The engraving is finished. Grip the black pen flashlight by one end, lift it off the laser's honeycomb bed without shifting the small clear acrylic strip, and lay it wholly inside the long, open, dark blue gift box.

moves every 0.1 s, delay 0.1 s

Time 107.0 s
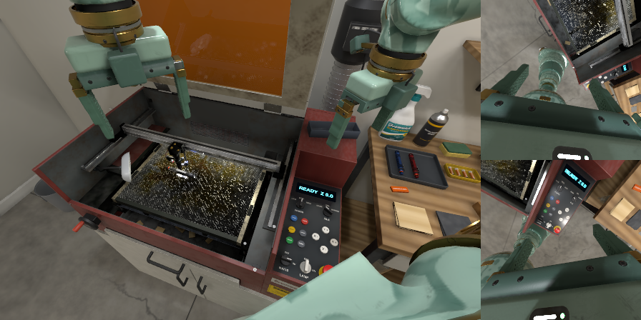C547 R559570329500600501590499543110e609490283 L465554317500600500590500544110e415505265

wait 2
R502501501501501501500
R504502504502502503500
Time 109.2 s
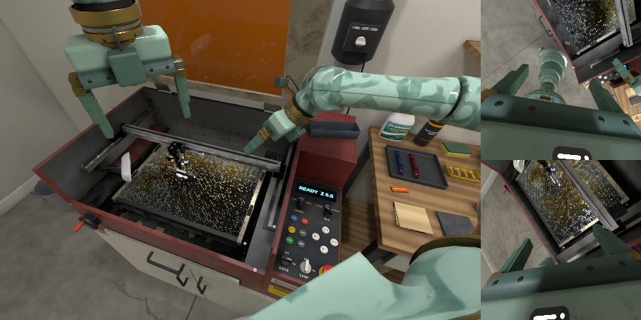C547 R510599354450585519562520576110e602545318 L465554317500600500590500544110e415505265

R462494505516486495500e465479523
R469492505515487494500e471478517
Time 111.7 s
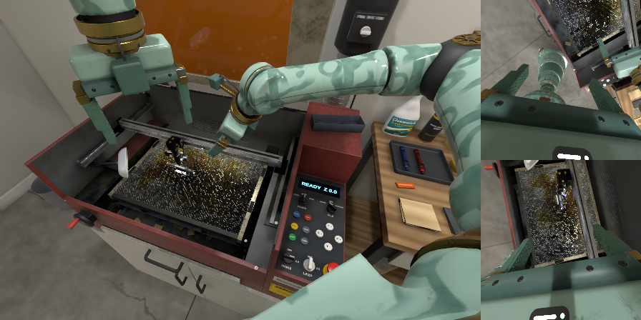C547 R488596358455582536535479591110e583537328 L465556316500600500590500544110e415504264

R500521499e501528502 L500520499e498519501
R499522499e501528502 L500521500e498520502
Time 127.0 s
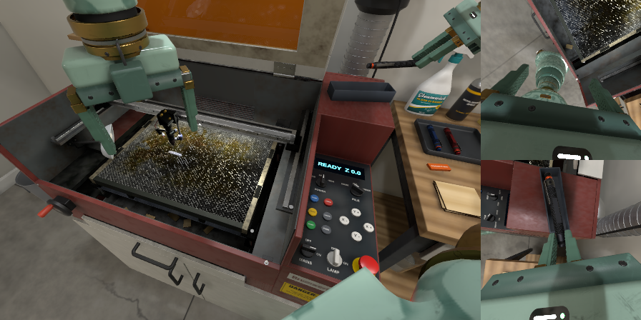C547 R614559386452585524503475597016e608527310 L469554308500600500590500544110e416500260

hold
hold
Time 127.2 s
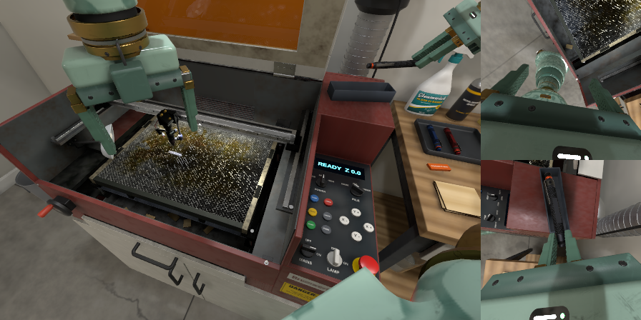C547 R614559386452585524503475597016e609527310 L469554308500600500590500544110e416500260

R492506502498500501500
R484514506495501501500
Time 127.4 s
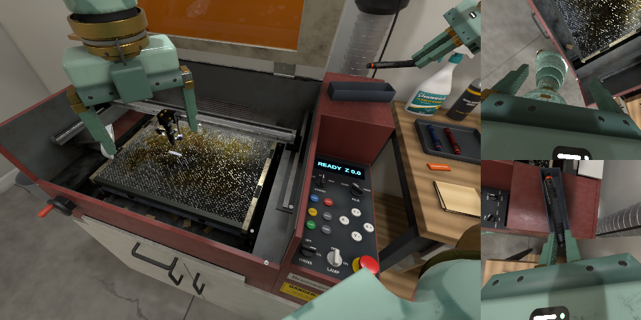C547 R614559386452585524503475597016e609527310 L469554308500600500590500544110e416500260

R479520508494501501500
R478522507494501502500e488513512 Le500500499
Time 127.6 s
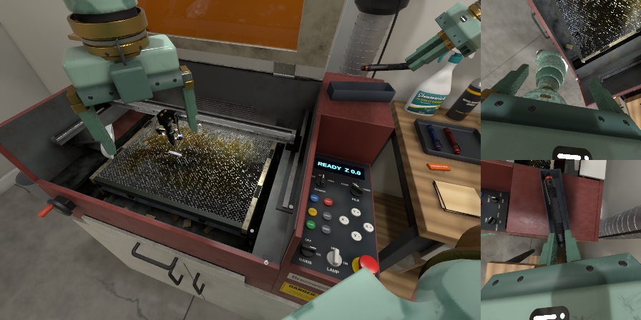C547 R610563388452585520504479598016e606529313 L469554308500600500590500544110e416500260

R484521505495501502500
R491520502497501501500
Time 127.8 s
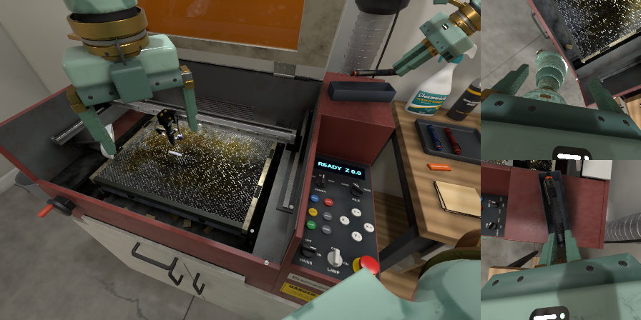C547 R606567389451585517505483598016e604531314 L469554308500600500590500544110e416500259

R494517501499500500500
R497517499
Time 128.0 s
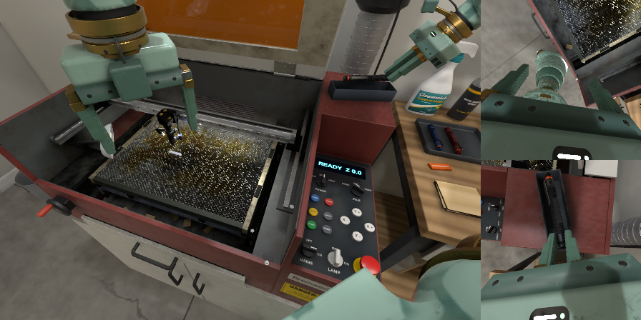C547 R603572390450585515506486599016e604534314 L469553308500600500590500544110e416500259

R498517500e503513499
R500515500e502513499
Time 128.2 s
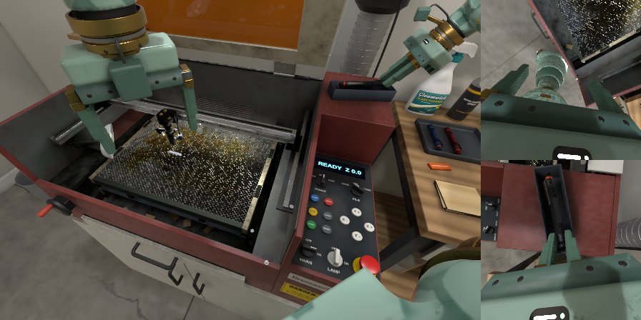C547 R603576390450586515505486599016e605536314 L469553308500600500590500544110e416500259

R500509499
R500502499
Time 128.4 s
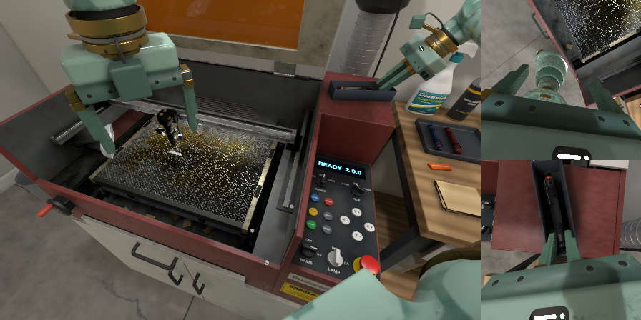C547 R603579390450586515505486599016e606538313 L469553308500600500590500544110e416500259

hold
hold
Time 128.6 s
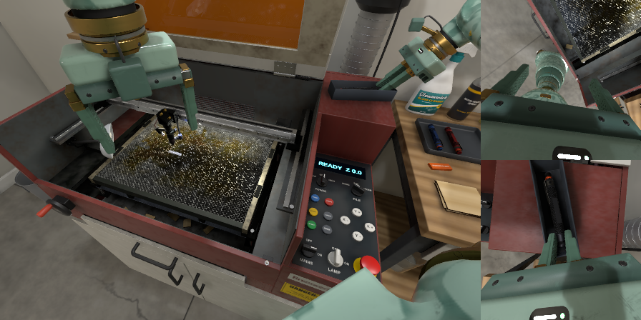C547 R603579390450586515505486599016e605538313 L469553308500600500590500544110e416500259

hold
R500499499500500500510
R500499499500500500504
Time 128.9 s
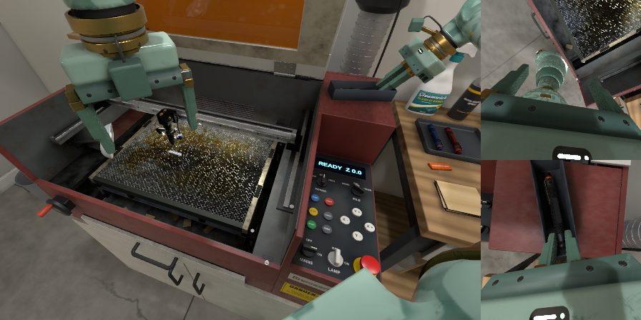C547 R603580390450586515505486599016e605538314 L469553308500600500590500544110e416500259

R502496499
R505488498
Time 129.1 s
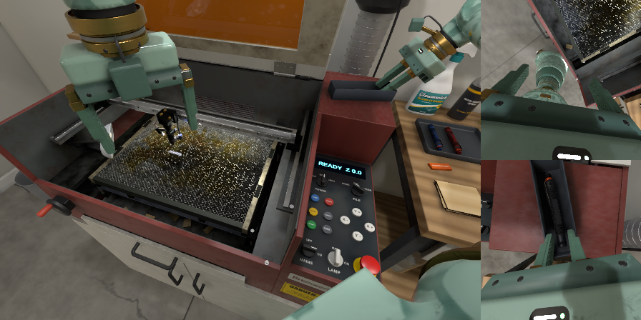C547 R603579390450586515505486599020e605538314 L469553308500600500590500544110e416500259

R509480496
R511475494
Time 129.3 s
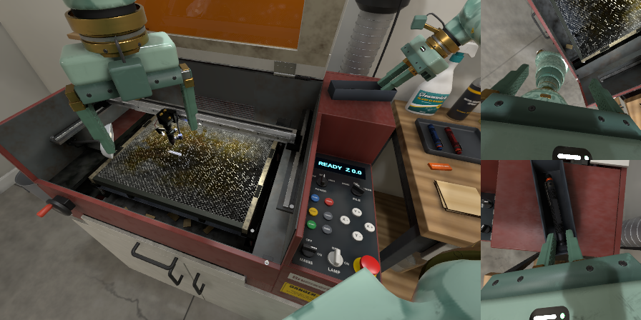C547 R604576389450586515505486599020e604536314 L469553308500600500590500544110e416500259

R510473491
R506470485
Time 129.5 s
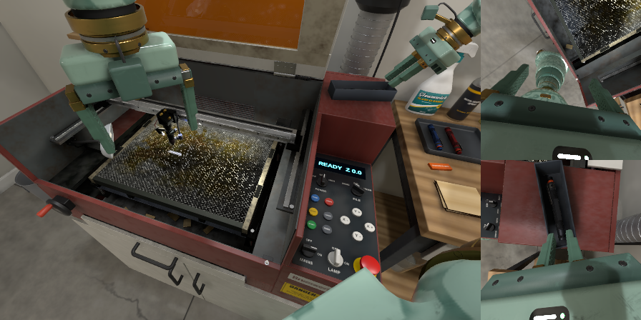C547 R607570388450585515505486599020e604533314 L469553308500600500590500544110e416500259

R503469479500500500540
R502470477500500500540
